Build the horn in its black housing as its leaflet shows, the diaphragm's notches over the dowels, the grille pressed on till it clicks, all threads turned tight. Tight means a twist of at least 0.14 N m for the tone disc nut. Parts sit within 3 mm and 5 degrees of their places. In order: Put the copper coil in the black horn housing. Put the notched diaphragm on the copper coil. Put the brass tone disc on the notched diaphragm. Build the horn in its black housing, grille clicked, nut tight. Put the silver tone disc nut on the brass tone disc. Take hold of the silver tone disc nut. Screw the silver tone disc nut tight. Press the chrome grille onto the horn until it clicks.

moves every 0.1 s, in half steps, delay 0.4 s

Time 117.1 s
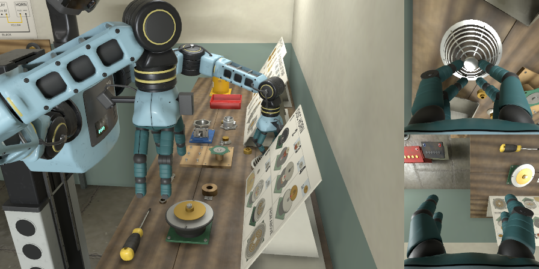C524 R483573383500600500512500599112t519434631i519566631m481566631r481434631e418550360 L553647541500600501403500474025t518519631i519478631m481486631r481516631e487575578

Lm500505500
Lt500499500i500504499m500503499r500497499
Lt500493498i500512496m500510495r500487495
Lt500496500i500504500m500502500r500496500
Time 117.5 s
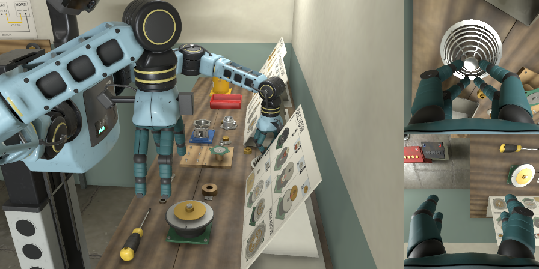C524 R483573383500600500512500599112t519434631i519566631m481566631r481434631e418550360 L553647541500600501403500474026t518520631i519478631m481491631r481512631e487575578

Lt500501500i500498500r500498501
Lr500498501
Li500499500r500496500
Lr500495500
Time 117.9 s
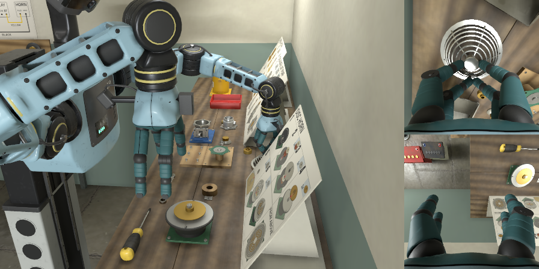C524 R483573384500600500512500599112t519434631i519566631m481566631r481434631e418550360 L553647541500600501403500474022t518518630i519480630m481496630r481509630e487575578

Lt500495499i500508498m500509496r500492496
Lt500489497i500517495m500517491r500484492
Lt500501500i500500501m500502499r500498499
Lt500496499i500507498m500509496r500490496
Lt500491497i500516494m500517491r500482491
Lt500486495i500522491m500523487r500476487
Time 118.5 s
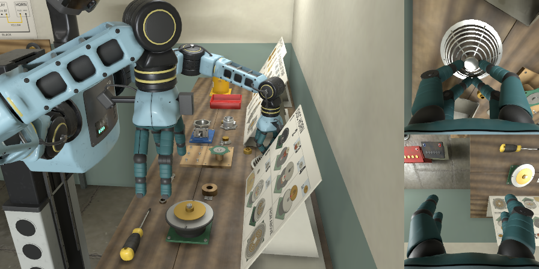C524 R483573383500600500512500599112t519434631i519566631m481566631r481434631e418550360 L553647541500600501403500474023t518518630i519480630m481495631r481507631e487575578

L497492500r500477487
L497478500
L497454500
L497428500
L487404503
L468386505
L436392509
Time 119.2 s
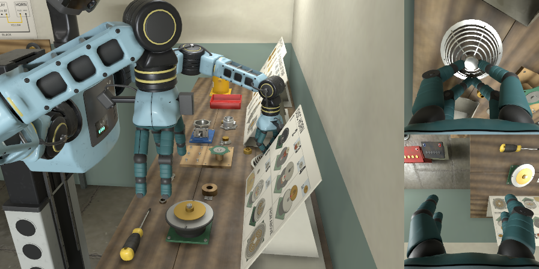C524 R484573384500600500512500599112t519434631i519566631m481566631r481434631e418550360 L553645541500600501403500474020t518517630i519481630m481496631r481506631e487575578

L401414513
L375444508e431478571
L359470498
L360488472
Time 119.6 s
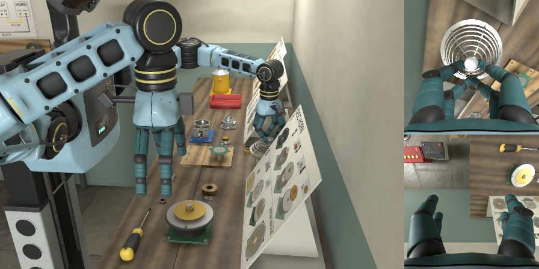C524 R484573383500600500512500599112t519434631i519566631m481566631r481434631e418550360 L550631541501600501403501474020t518517630i519481630m481496631r481506631e485570580

L369496439
L388500407498500504500
L406500385
L422500370
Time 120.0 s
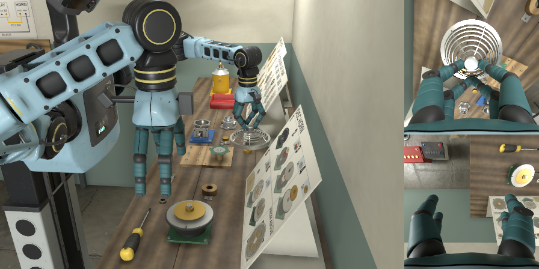C524 R483573384500600500512500599112t519434631i519566631m481566631r481434631e418550360 L532622542502600501403502474020t518517630i519481630m481496631r481506631e475566591

L432500363e568478427
L437500359
L439500360
L441500359
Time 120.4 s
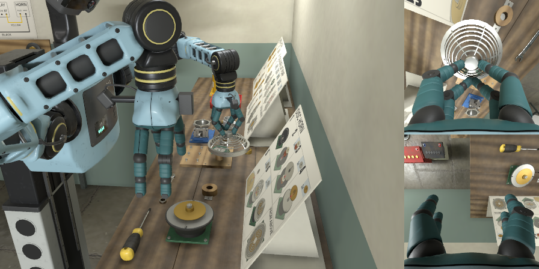C524 R483573384500600500512500599112t519434631i519566631m481566631r481434631e418550360 L515621528501600501403501474020t518517630i519481630m481496631r481506631e473566593

L441500359
L440500357e555482372
L440500357
L440502357
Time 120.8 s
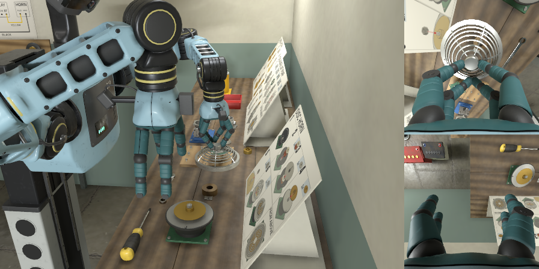C524 R483573383500600500512500599112t519434631i519566631m481566631r481434631e418550360 L505621506501600501403501474020t518517630i519481630m481496631r481506631e484562581

L441510359
L446522372
L456538397
L467548432
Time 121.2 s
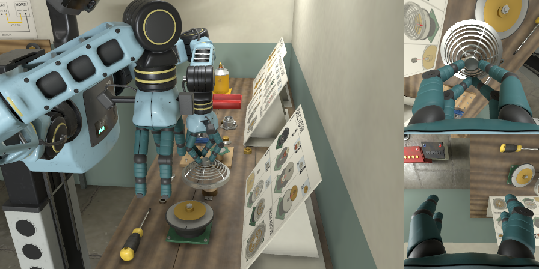C524 R483573383500600500512500599112t519434631i519566631m481566631r481434631e418549360 L497621483500600501403501474020t518517630i519481630m481496631r481506631e493559561

L482548463
L491536485
L495522496
hold
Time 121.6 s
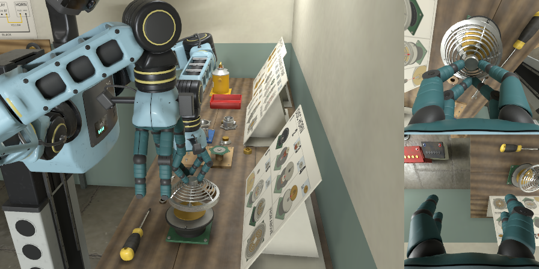C524 R483573383500600500512500599112t519434631i519566631m481566631r481434631e418549360 L489625463500600502403500474020t518517630i519481630m481496631r481506631e497560540

hold
hold
hold
hold
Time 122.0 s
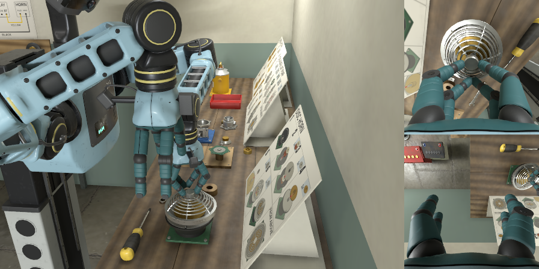C524 R483573383500600500512500599112t519434631i519566631m481566631r481434631e418549360 L488631460500600501403500474020t518517630i519481630m481496631r481506631e497563535

L498500501
L498502501
L497504500501500502500
L497506500501500504500
L497506502
L497508502
L497510502
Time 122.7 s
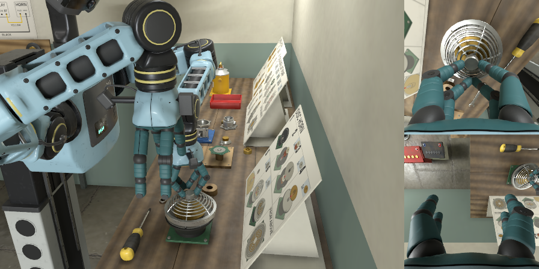C524 R483573383500600500512500599112t519434631i519566631m481566631r481434631e418549360 L488632460500600500403500474020t518517630i519481630m481496631r481506631e497564535

L498512501
L498512501
L500512503
L500512503
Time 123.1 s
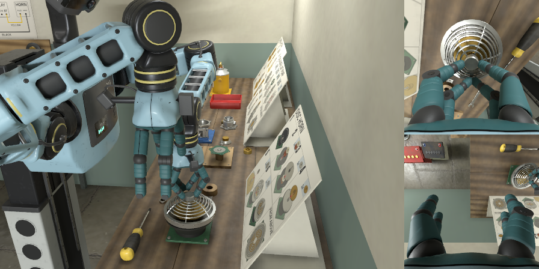C524 R483573383500600500512500599112t519434631i519566631m481566631r481434631e418549360 L487633460498600501403498474020t518517630i519481630m481496631r481506631e497565535

L498512504
L500514503
L500516503
L500520503
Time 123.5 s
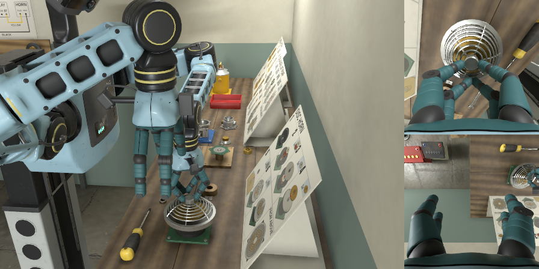C524 R483573383500600500512500599112t519434631i519566631m481566631r481434631e418549360 L487635460498600501403498474020t518518630i519482630m481496631r481506631e497566534

L500524503
L500526503
L501524502
hold
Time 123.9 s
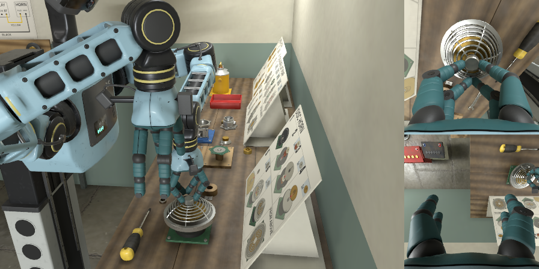C524 R483573384500600500512500599112t519434631i519566631m481566631r481434631e418549360 L487636460499600500403499474020t518518630i519482630m481496631r481506631e497566534

L501500502501500502500
L501500502503500500500
hold
hold
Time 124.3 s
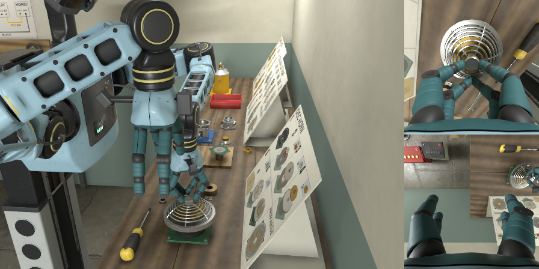C524 R483573384500600500512500599112t519434631i519566631m481566631r481434631e418549360 L487636460499600499403499474020t518518630i519482629m481496631r481506631e497566535

hold
hold
L501498502503500500500
L501496502
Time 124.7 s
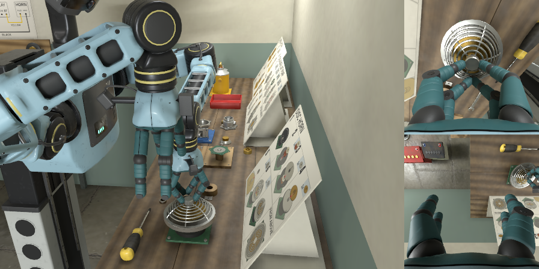C524 R483573383500600500512500599112t519434631i519566631m481566631r481434631e418549360 L487636460499600500403499474020t518519630i519483630m481496631r481506631e497566535

hold
hold
L500496503
hold
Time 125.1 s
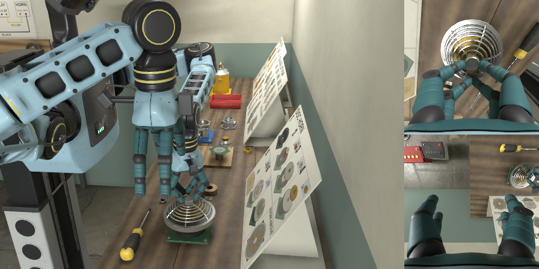C524 R483573383500600500512500599112t519434631i519566631m481566631r481434631e418549360 L487636460499600500403499474020t518519630i519483630m481496631r481506631e497566534

hold
L501496502t500489496i500515494m500517490r500482491
L501494502t500496499i500505498m500506497r500494497
Lt500501500i500499500m500499500r500501500
Lt500503500i500497500m500497500r500503500
Lt500504500i500495500m500495500r500505500
L498494501t500512500i500487501m500478500r500520500
L497484502t500512500i500491501
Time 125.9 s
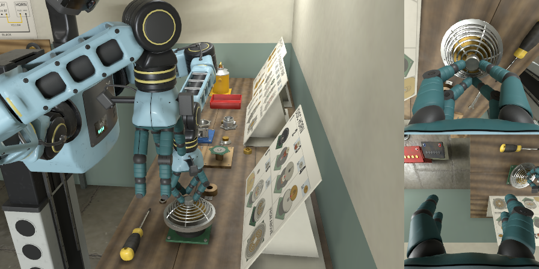C524 R483573383500600500512500599112t519434631i519566631m481566631r481434631e418549360 L487636460498600501403499474021t518519630i519482630m481495631r481506631e497566534

L496470505t500505500i500496500
L491450515t500497500m500493499
L485434527
L477424543
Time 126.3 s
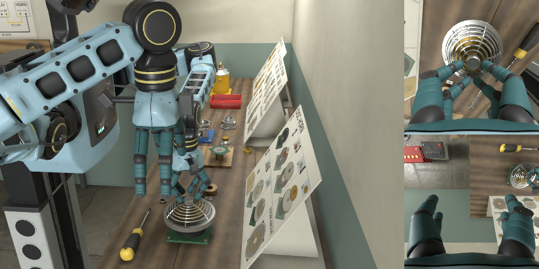C524 R483573383500600500512500599112t519434631i519566631m481566631r481434631e418549360 L488635460499600501403499474033t518526631i519477630m481488632r481514632e497566534

L473424556499500498500i500499500
L470432559
L470444556
L477458546502498499500
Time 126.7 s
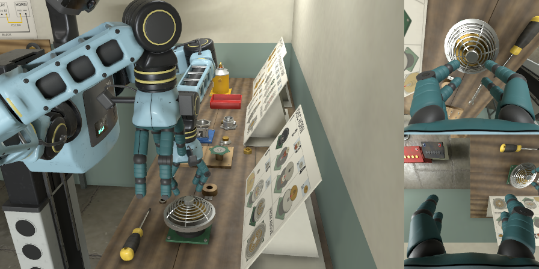C524 R483573383500600500512500599112t519434631i519566631m481566631r481434631e418549360 L487629461499600501403499474041t518529631i519473631m481472631r481528631e497563536

R498500501 L483470533
hold
hold
hold
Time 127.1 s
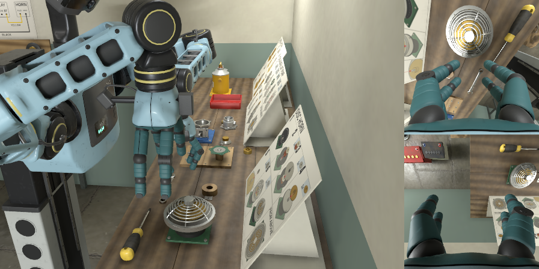C524 R483573383500600500512500599112t519434631i519566631m481566631r481434631e418549360 L483617470500600500403500474040t518528631i519472630m481472631r481528631e496557545

hold
hold
hold
hold
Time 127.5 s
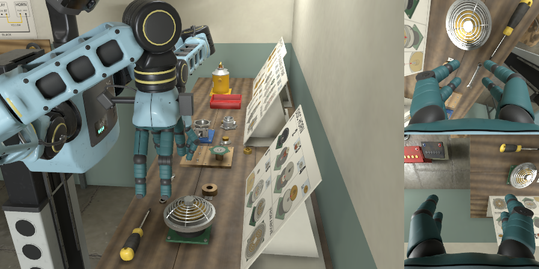C524 R483573383500600500512500599112t519434631i519566631m481566631r481434631e418550360 L481614474500600500404500474040t518528631i519472630m481472631r481528631e495555548

hold
hold
hold
hold
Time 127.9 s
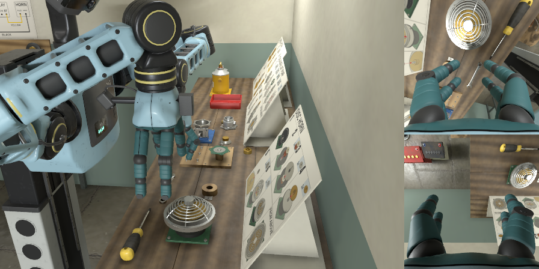C524 R483573383500600500512500599112t519434631i519566631m481566631r481434631e418550360 L481614474500600501404500474040t518528631i519472630m481472631r481528631e495555548

hold
hold
hold
hold
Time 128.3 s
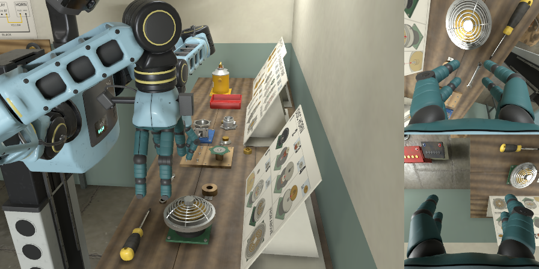C524 R483573383500600500512500599112t519434631i519566631m481566631r481434631e418550360 L481614474500600501404500474040t518528631i519472630m481472631r481528631e495555548

done
